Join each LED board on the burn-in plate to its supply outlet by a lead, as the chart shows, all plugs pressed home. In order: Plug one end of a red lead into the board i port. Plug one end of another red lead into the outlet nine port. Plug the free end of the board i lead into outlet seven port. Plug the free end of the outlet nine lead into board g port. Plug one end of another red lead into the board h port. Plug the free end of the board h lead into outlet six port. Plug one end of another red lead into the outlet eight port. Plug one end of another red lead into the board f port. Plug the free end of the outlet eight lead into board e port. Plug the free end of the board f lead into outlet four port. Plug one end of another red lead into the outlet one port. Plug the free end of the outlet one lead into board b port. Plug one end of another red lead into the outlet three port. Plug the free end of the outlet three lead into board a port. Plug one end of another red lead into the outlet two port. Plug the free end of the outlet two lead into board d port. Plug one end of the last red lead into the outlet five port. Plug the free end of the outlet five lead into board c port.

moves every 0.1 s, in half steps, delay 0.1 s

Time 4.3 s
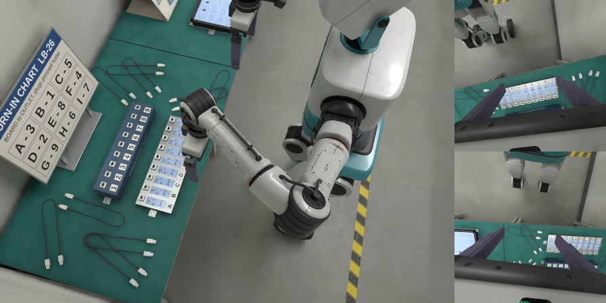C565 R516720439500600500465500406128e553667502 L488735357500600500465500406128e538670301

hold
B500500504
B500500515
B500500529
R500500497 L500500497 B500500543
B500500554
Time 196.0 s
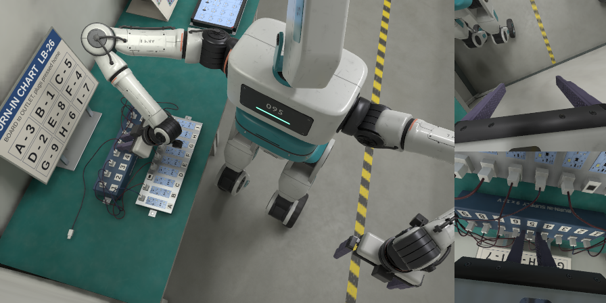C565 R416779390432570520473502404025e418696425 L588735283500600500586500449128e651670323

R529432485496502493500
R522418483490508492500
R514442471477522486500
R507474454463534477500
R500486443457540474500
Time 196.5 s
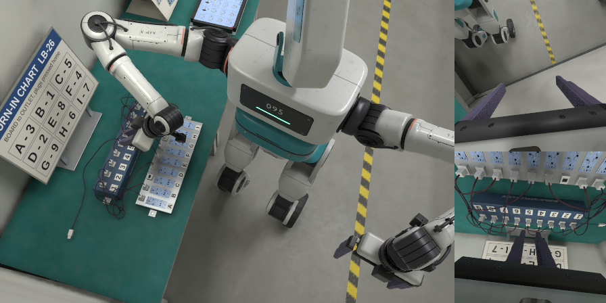C565 R423763385439577518465494406025e418690429 L588735283500600500586500449128e651670323

R499486439456540475500
R495488435454540476500
R488494433454542476500e503504524
R481498431456542478500
R475498431454542479500
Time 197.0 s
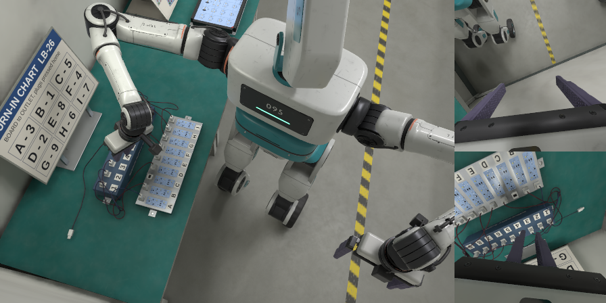C565 R422760367465594500429473435025e419691437 L588735283500600500586500449128e651670323

R468500432454542479500
R460500431454540479500
R451502434454540479500
R444506438454542482500
R435520443453542483500
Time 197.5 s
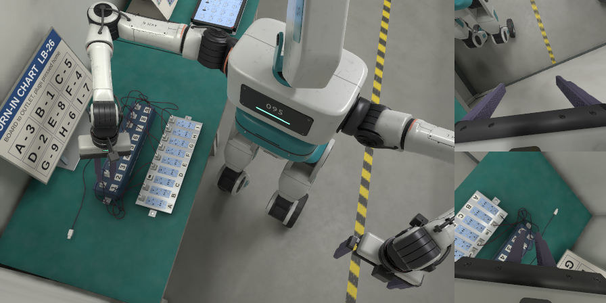C565 R412759348479593471405473482025e419696442 L588735283500600500586500449128e651670323

R429538448453540483500
R424562455456536484500
R425580462458532487500e500522503
R431588468464528490500
R441586473469522493500
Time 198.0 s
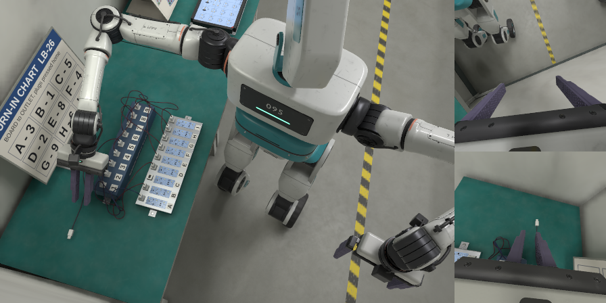C565 R395770335478581445403490523025e419703446 L588735283500600500586500449128e651670323

R466576480483512496500
R494560487494502500500
R503534494
R503512500
hold
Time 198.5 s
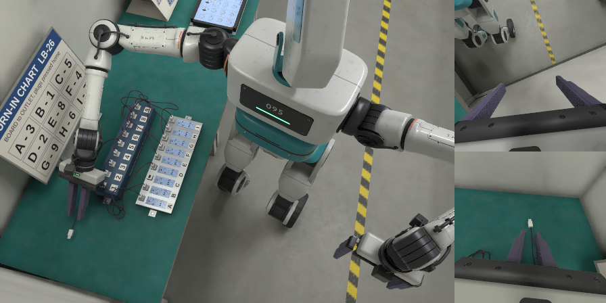C565 R385789329474571434407500537025e418708439 L588735283500600500586500449128e651670323

R501502501
hold
hold
R494500484
R487502468500498500500
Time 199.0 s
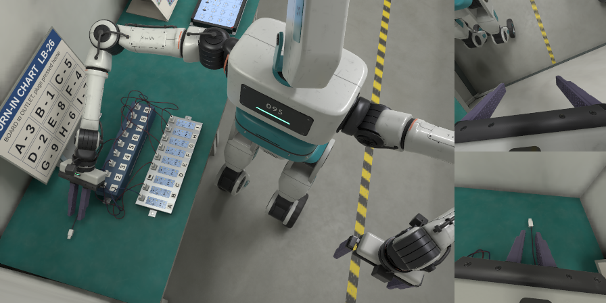C565 R385789329474571434407500537025e418708439 L588735283500600500586500449128e651670323

R485502457
R485504457500498500500e497496452
R488510463e498498450
R489514473
R494518487
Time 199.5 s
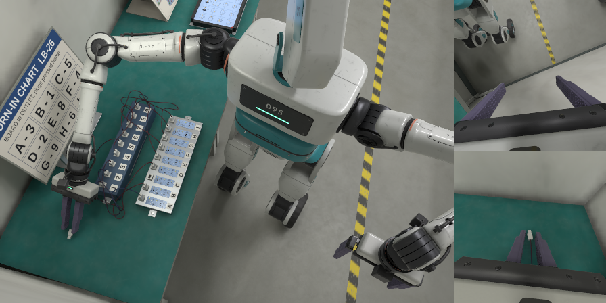C565 R381791319475571434406500535025e417708427 L588735283500600500586500449128e651670323

R497516497
R499512499
R500510500
R500506500
hold
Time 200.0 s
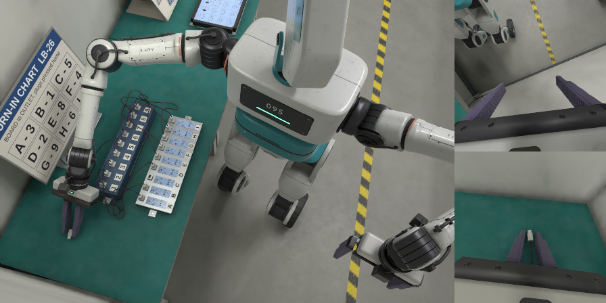C565 R381795317475571434406500535025e417710424 L588735283500600500586500449128e651670323

hold
R500502500500500500475
hold
hold
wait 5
R500474500
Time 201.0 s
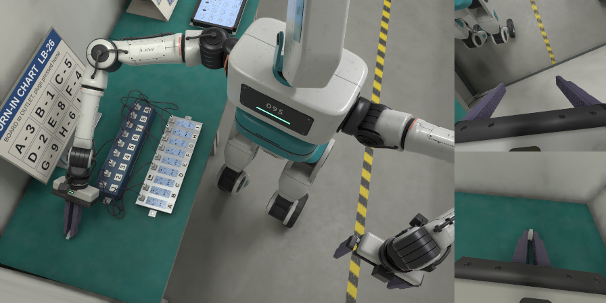C565 R381795317475570434406500535012e417710424 L588735283500600500586500449128e651670323

R501444501504496504500
R508418506516488518500
R519412515529482533500
R534422529538476542500e502450511
R547438541542472543500
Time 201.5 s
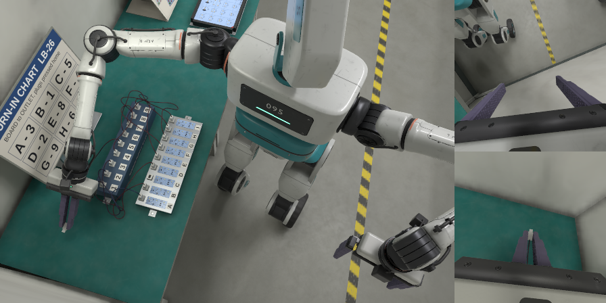C565 R383779319470574440405484526012e417703429 L588735283500600500586500449128e651670323

R557458551545472541500
R565474557546472539500
R569484559549470537500
R569486559551470532500
R571486560552472528500
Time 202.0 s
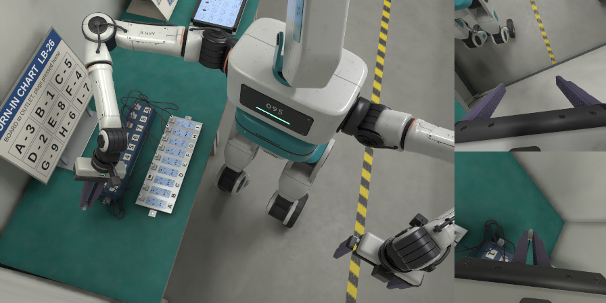C565 R399768333454580462418445486012e418694430 L588735283500600500586500449128e651670323

R571486560555472526500
R571488560557470524500
R571488560558470520500
R571488560559470517500
R571492560560472513500
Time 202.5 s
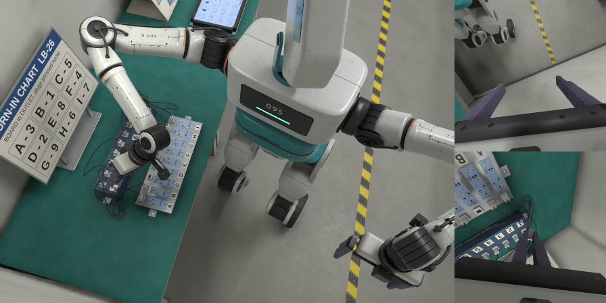C565 R418764349441580487443448437012e420685418 L588735283500600500586500449128e651670323

R571508555560472510500
R570528548561474507500e542486395
R561558534558476504500e547510385
R547576517552480501500
R532576506531488499500
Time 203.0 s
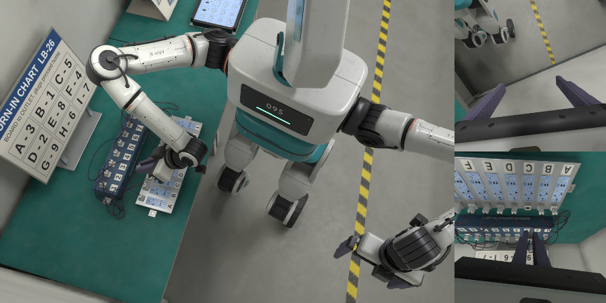C565 R438771363433572516470493405012e430681393 L588735283500600500586500449128e651670323

R518560500
R507534499
R503510500499500499500
hold
R501500499
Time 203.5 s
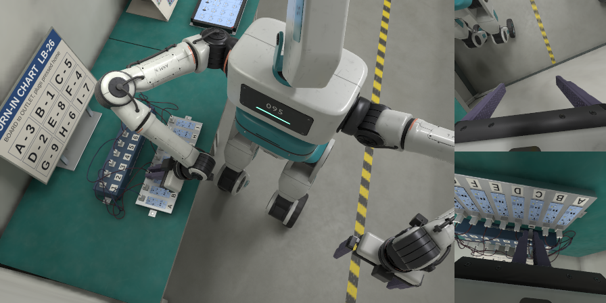C565 R441782364432571520473502404012e435690381 L587735283500600500586500449128e651670323

hold
R501504499
R501508499
R501512499
R500512500
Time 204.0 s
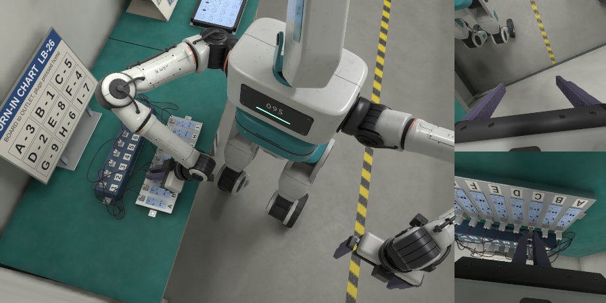C565 R441783363432571520473502404012e435691381 L588735283500600500586500449128e651670323

R500512500
R500514500
R500518500
R500520500
R500520500
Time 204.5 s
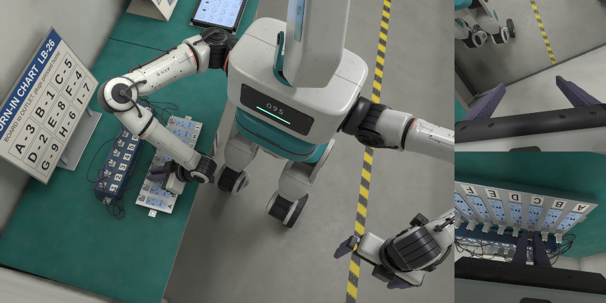C565 R441785363431570521473502404012e436693379 L588735283500600500586500449128e651670323

R500518500
hold
hold
hold
R500506500
R501500499500500494513
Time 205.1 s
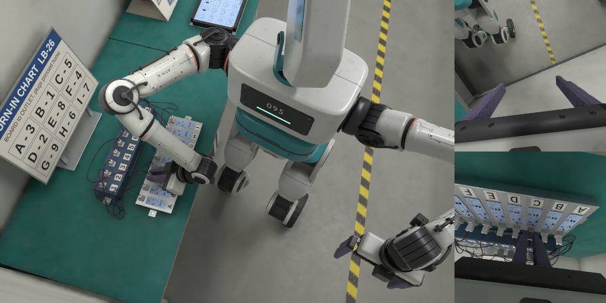C565 R441786363431569521473502404012e436694379 L588735283500600500586500449128e651670323

R501498499
hold
hold
hold
hold
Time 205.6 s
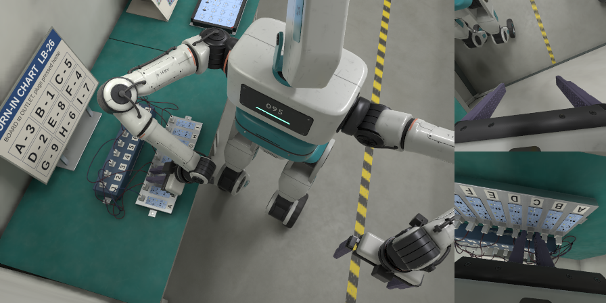C565 R442786363432571521473502404025e435693379 L588735283500600500586500449128e651670323

R503496500
R517480495502498496500
R532458490505494490500
R529436490515482478500
R517422495526468466500
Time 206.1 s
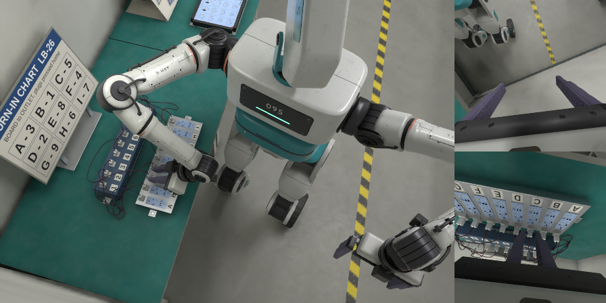C565 R445781362434573521475505403025e436690380 L588735283500600500586500449128e651670323

R500416506523456460500
R484414515515450460500
R476416521506446462500
R475418523499444466500
R472420523492442473500
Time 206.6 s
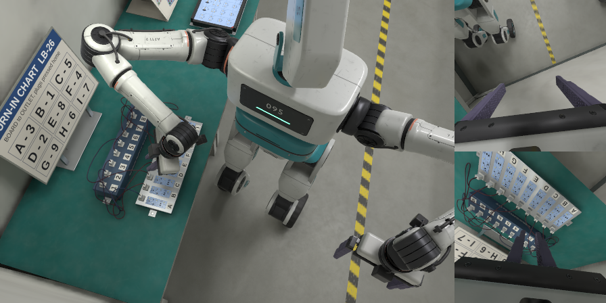C565 R445758364457590510522521405025e424678410 L588735283500600500586500449128e651670323

R470424524487442479500
R472426525484444485500
R472434525483450491500
R475464520492470497500
R481496515
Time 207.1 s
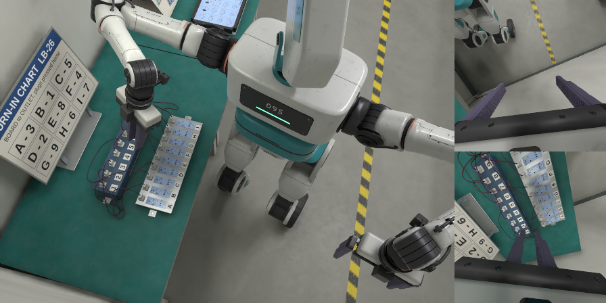C565 R437737370478595479571501429025e422691451 L588735283500600500586500449128e651670323

R490508507501500501500
R497504503500500500500
hold
hold
hold
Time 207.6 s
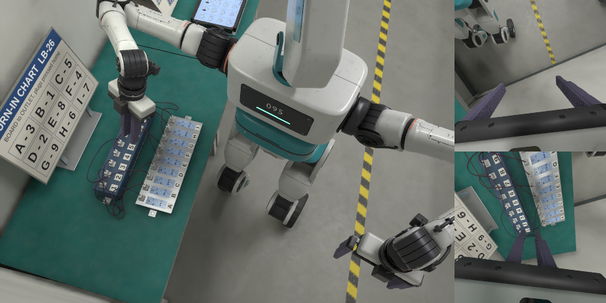C565 R435737373480595477574500433025e422694455 L588735283500600500586500449128e651670323

hold
hold
hold
hold
hold
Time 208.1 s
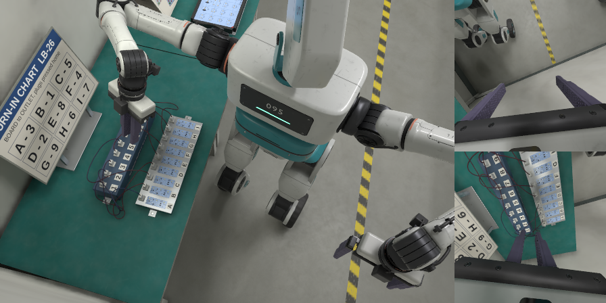C565 R435737372479595477574500433025e422694455 L588735283500600500586500449128e651670323

hold
hold
hold
hold
hold
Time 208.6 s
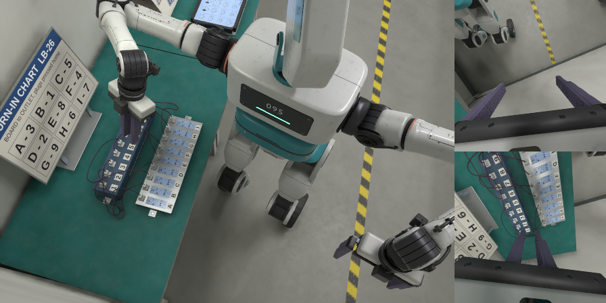C565 R435737372479595477574500433025e422694455 L588735283500600500586500449128e651670323

done
